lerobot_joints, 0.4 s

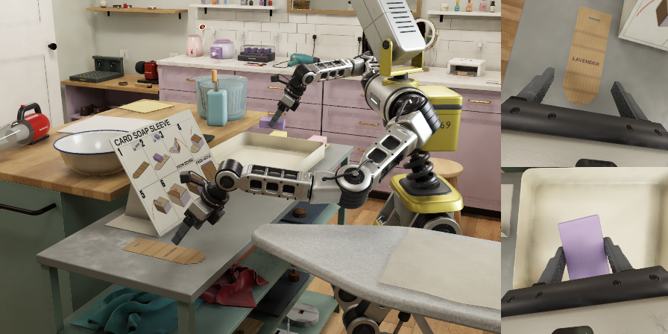R joints 67 103 -68 130 71 -63 -134, 379 -423 174, 52 -11 -85, -20 -98 0, 59. L joints 56 40 -43 61 -112 63 -20, 649 323 74, 52 -26 -82, -45 -89 -1, 93. Torso joints 386. Base. Camera 537 1694 702, -3 -95 -32, -100 3 0
{"right_j1.pos": 67.4, "right_j2.pos": 103.2, "right_j3.pos": -67.9, "right_j4.pos": 130.0, "right_j5.pos": 71.5, "right_j6.pos": -62.8, "right_j7.pos": -134.4, "right_grip.pos": 54, "left_j1.pos": 56.5, "left_j2.pos": 40.3, "left_j3.pos": -43.5, "left_j4.pos": 61.4, "left_j5.pos": -111.6, "left_j6.pos": 63.0, "left_j7.pos": -20.4, "left_grip.pos": 85, "t1.pos": 386.1, "forward.pos": 0.0, "left.pos": 0.0, "turn_left.pos": 0.0}

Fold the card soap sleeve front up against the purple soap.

{"right_j1.pos": 67.4, "right_j2.pos": 103.3, "right_j3.pos": -67.9, "right_j4.pos": 130.1, "right_j5.pos": 71.5, "right_j6.pos": -62.7, "right_j7.pos": -134.4, "right_grip.pos": 45, "left_j1.pos": 54.0, "left_j2.pos": 37.1, "left_j3.pos": -44.3, "left_j4.pos": 55.7, "left_j5.pos": -111.7, "left_j6.pos": 57.6, "left_j7.pos": -24.0, "left_grip.pos": 85, "t1.pos": 386.1, "forward.pos": 0.0, "left.pos": 0.0, "turn_left.pos": 0.0}
